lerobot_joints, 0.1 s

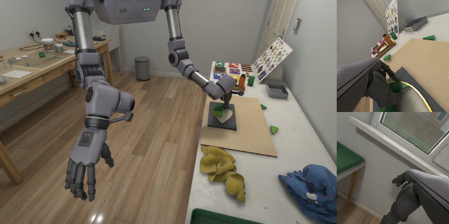R joints 18 10 83 -21 -70 55, 575 -423 173, 14 -1 -99, 61 -79 10, 96, tips 15 -12 123, 26 105 124, 5 106 125, -16 106 122, -40 102 103. L joints 13 -1 65 -37 -101 123, 399 372 39, -4 8 -100, 53 -85 -9, 18, tips 15 -23 125, 22 -69 126, 5 -43 74, -11 -40 66, -27 -37 59. Torso joints 649. Base. Camera 960 -496 620, -66 52 -55, 61 79 2
{"right_j1.pos": 17.5, "right_j2.pos": 9.8, "right_j3.pos": 82.8, "right_j4.pos": -20.8, "right_j5.pos": -69.8, "right_j6.pos": 55.2, "right_grip.pos": 100, "right_thumb_x.pos": 15.0, "right_thumb_y.pos": -12.0, "right_thumb_z.pos": 123.1, "right_index_x.pos": 25.9, "right_index_y.pos": 105.4, "right_index_z.pos": 124.4, "right_middle_x.pos": 5.0, "right_middle_y.pos": 106.3, "right_middle_z.pos": 125.3, "right_ring_x.pos": -16.1, "right_ring_y.pos": 106.2, "right_ring_z.pos": 121.7, "right_little_x.pos": -39.7, "right_little_y.pos": 102.0, "right_little_z.pos": 103.2, "left_j1.pos": 12.7, "left_j2.pos": -1.5, "left_j3.pos": 65.3, "left_j4.pos": -36.8, "left_j5.pos": -101.1, "left_j6.pos": 123.0, "left_grip.pos": 19, "left_thumb_x.pos": 15.1, "left_thumb_y.pos": -23.0, "left_thumb_z.pos": 124.6, "left_index_x.pos": 22.5, "left_index_y.pos": -69.5, "left_index_z.pos": 125.5, "left_middle_x.pos": 5.0, "left_middle_y.pos": -43.4, "left_middle_z.pos": 73.8, "left_ring_x.pos": -11.3, "left_ring_y.pos": -40.0, "left_ring_z.pos": 65.5, "left_little_x.pos": -27.0, "left_little_y.pos": -37.3, "left_little_z.pos": 59.0, "t1.pos": 648.7, "forward.pos": 0.0, "left.pos": 0.0, "turn_left.pos": 0.0}

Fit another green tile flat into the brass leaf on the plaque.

{"right_j1.pos": 17.5, "right_j2.pos": 9.8, "right_j3.pos": 82.8, "right_j4.pos": -20.8, "right_j5.pos": -69.8, "right_j6.pos": 55.2, "right_grip.pos": 100, "right_thumb_x.pos": 15.0, "right_thumb_y.pos": -12.0, "right_thumb_z.pos": 123.1, "right_index_x.pos": 25.9, "right_index_y.pos": 105.4, "right_index_z.pos": 124.4, "right_middle_x.pos": 5.0, "right_middle_y.pos": 106.3, "right_middle_z.pos": 125.3, "right_ring_x.pos": -16.1, "right_ring_y.pos": 106.2, "right_ring_z.pos": 121.8, "right_little_x.pos": -39.7, "right_little_y.pos": 102.0, "right_little_z.pos": 103.2, "left_j1.pos": 12.5, "left_j2.pos": -1.5, "left_j3.pos": 66.5, "left_j4.pos": -36.9, "left_j5.pos": -101.9, "left_j6.pos": 122.4, "left_grip.pos": 19, "left_thumb_x.pos": 15.3, "left_thumb_y.pos": -23.0, "left_thumb_z.pos": 124.6, "left_index_x.pos": 22.3, "left_index_y.pos": -69.6, "left_index_z.pos": 125.5, "left_middle_x.pos": 5.0, "left_middle_y.pos": -43.4, "left_middle_z.pos": 74.4, "left_ring_x.pos": -11.3, "left_ring_y.pos": -40.0, "left_ring_z.pos": 65.6, "left_little_x.pos": -27.3, "left_little_y.pos": -37.3, "left_little_z.pos": 58.7, "t1.pos": 648.8, "forward.pos": 0.0, "left.pos": 0.0, "turn_left.pos": 0.0}
